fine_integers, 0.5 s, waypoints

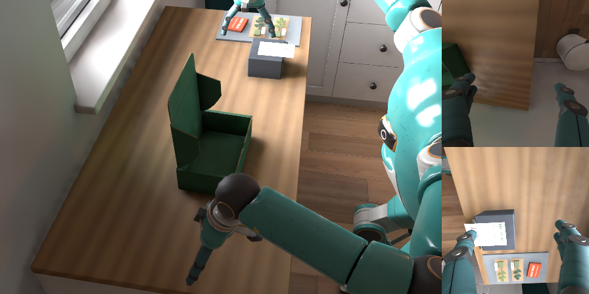R 546 -385 164, 0 1 -100, 100 -1 0, 126, tips 0 -75 145, 12 74 146, -12 74 146. L 536 379 151, 32 -20 -93, 11 98 -17, 126, tips 0 75 145, 12 -74 146, -12 -74 146. Base. Camera 402 897 951, 13 -70 -71, -99 -17 -1
54589,-38521,16418,-22245,-22111,-64,12610,0,-7534,14549,1152,7355,14649,-1151,7417,14640,53623,37900,15147,1210,27944,-2717,12610,0,7511,14544,1152,-7398,14638,-1152,-7395,14646,0,0,0

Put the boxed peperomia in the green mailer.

54589,-38595,16383,-22240,-22107,-73,12601,0,-7486,14511,1151,7341,14691,-1151,7325,14686,53622,37829,15175,1211,27945,-2710,12610,0,7533,14500,1152,-7420,14631,-1151,-7423,14637,1712,-4745,-9
